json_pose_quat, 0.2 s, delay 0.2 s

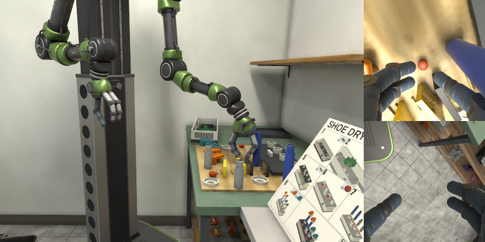R 199 -219 217, 37 0 -93, 93 0 37, 60, tips 0 -39 145, 12 38 146, -12 38 146. L 513 184 61, 1 0 -100, 99 11 1, 23, tips 0 21 145, 12 -20 146, -12 -20 147. Base. Camera 932 -730 396, -61 76 -21, 78 63 1
{"right": {"position": [0.199, -0.219, 0.217], "rotation": [0.133, 0.694, 0.694, 0.134], "gripper": 0.060, "thumb": [0.000, -0.039, 0.145], "index": [0.012, 0.038, 0.146], "middle": [-0.012, 0.038, 0.146]}, "left": {"position": [0.513, 0.184, 0.061], "rotation": [0.002, 0.665, 0.747, 0.002], "gripper": 0.023, "thumb": [0.000, 0.021, 0.145], "index": [0.012, -0.020, 0.146], "middle": [-0.012, -0.020, 0.147]}, "base": [0.000, 0.000, 0.000]}

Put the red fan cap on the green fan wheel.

{"right": {"thumb": [0.000, -0.040, 0.145], "index": [0.012, 0.037, 0.146], "middle": [-0.012, 0.037, 0.146]}, "left": {"position": [0.512, 0.185, 0.031], "rotation": [0.002, 0.680, 0.733, 0.002], "gripper": 0.014, "thumb": [0.000, 0.014, 0.144], "index": [0.012, -0.015, 0.145], "middle": [-0.012, -0.014, 0.145]}}
